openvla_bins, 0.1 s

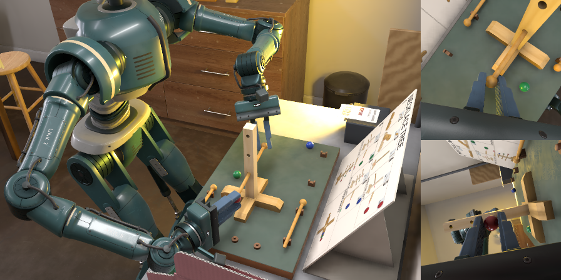R 55 139 1059, 72 -47 52, 7 79 61, 22. L 139 12 1207, 18 97 14, -98 16 15, 16. Base. Camera 853, -6 -81 -58

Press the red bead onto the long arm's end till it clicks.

128 128 128 128 128 128 0 128 128 128 128 128 128 1 128 128 128
